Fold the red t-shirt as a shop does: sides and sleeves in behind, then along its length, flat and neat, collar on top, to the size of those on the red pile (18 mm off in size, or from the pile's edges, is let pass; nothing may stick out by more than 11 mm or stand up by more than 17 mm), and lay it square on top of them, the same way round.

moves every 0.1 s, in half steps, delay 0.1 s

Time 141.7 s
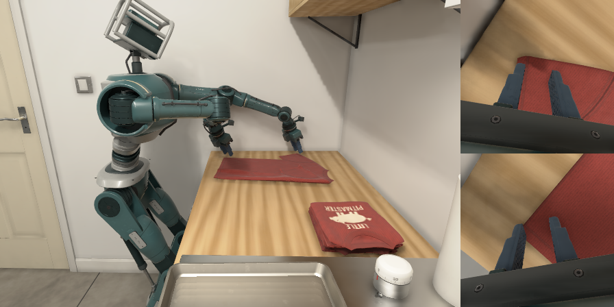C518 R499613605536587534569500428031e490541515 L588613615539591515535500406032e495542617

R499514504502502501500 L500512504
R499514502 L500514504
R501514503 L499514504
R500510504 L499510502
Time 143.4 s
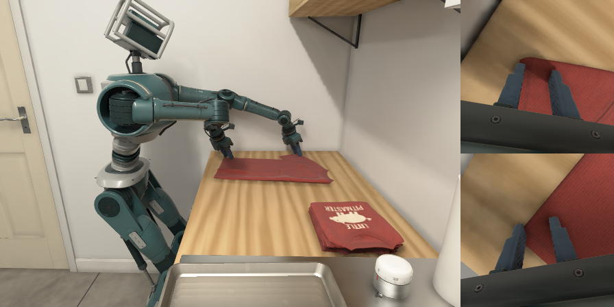C518 R500618606536586535569501427031e489544517 L588618616539591515535500406032e495546615

R502506501
hold
hold
hold
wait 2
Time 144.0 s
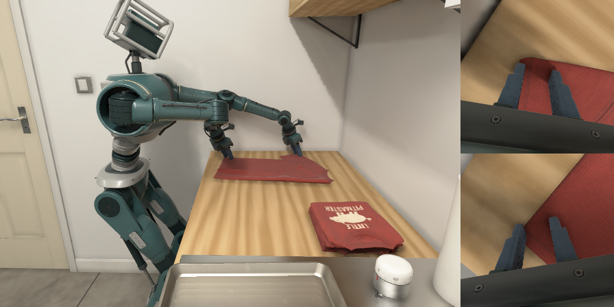C518 R500618606537586535569500427031e489544517 L588618616539591515535500406032e495547614

L500510500499500502500
hold
hold
R503506499499500502496 L499508497500500500496
R503506497
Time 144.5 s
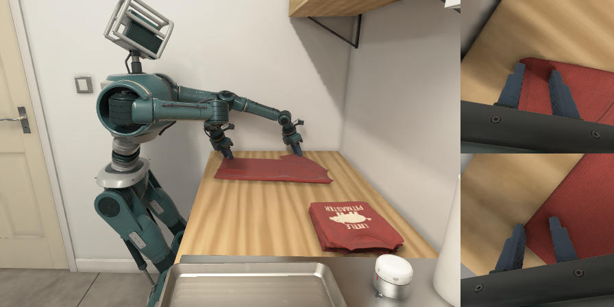C518 R500618606537586535569500427031e489544517 L588618616539591515535500406032e495548613

R503506497500500500496 L501510496499500502493
R506506496500500500500 L501510496
R506506496499500502496 L500508494499500502496
R506506496 L500510494
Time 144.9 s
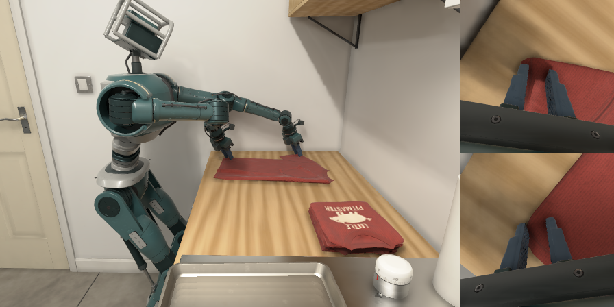C518 R500618606537586535569500428023e489544517 L588618616539591515536500407023e495548611

R504506495500500500496 L500510494500500500496
R506506496 L500510494
R506506496499500502496 L500510494499500502496
R506506496 L500510494
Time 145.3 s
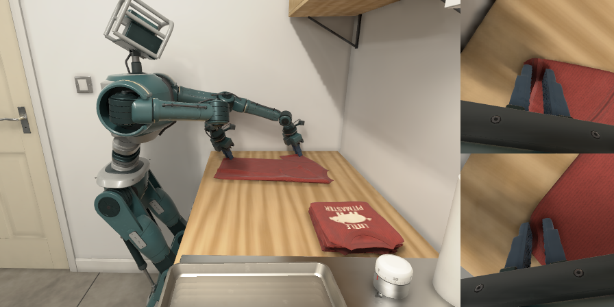C518 R501618605537586535569500428016e489544516 L588618615539591515536500407015e495549610

R507506494500500500494 L501510492499500502494
R509506493500500500494 L502510490500500500494
R507506494 L499510491
hold
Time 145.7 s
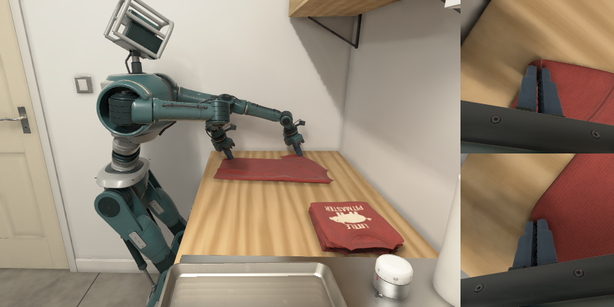C518 R502618604536586535569501428003e490544515 L589618614539591515536500407004e495551605

hold
hold
R503508497
L499510497
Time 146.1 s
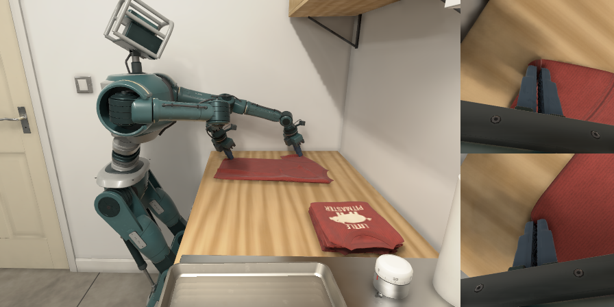C518 R502618604536586536569501428003e490544514 L589618613539591516536501407004e495551606

hold
hold
hold
Le498510489
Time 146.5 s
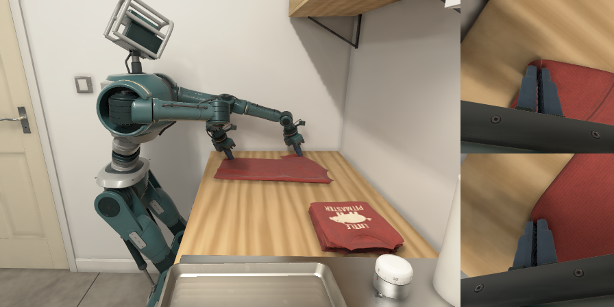C518 R502618604536586536569501428003e490544514 L589618613539591516536501407004e495551606

R503506497497502501500 L500506496497502501500e502502501
R501504496496502500500 L500500494497504501500e500484523
R501500496 L500492494500506500500e502474539
R501498496 L498484495500506500500
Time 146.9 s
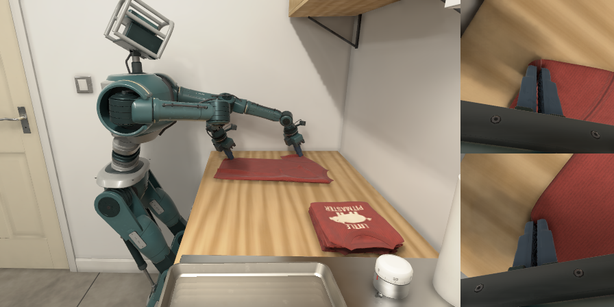C518 R502618604536587534569500427003e490544515 L589618612539591514534500406004e495550607

R500494496499500502500 L499478491
R500492496 L499478491499504502500
R500492496 L498478489499506502500
R500492496 L497476486499508502500
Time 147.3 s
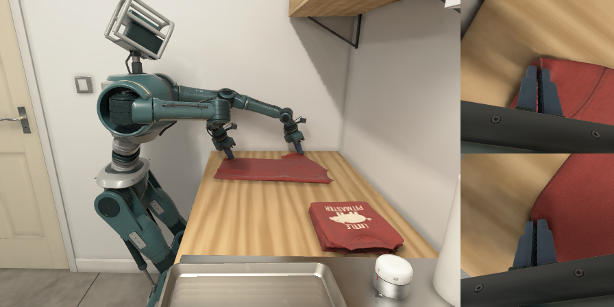C518 R502617603535587534569500427003e490543514 L589613611539591513531500405004e495545612

R500490496 L497476486499506502500
R500490494502500501500 L499476485500506500500
R498492493501500503500 L498476482500508500500
R498492493 L496476482499508502500
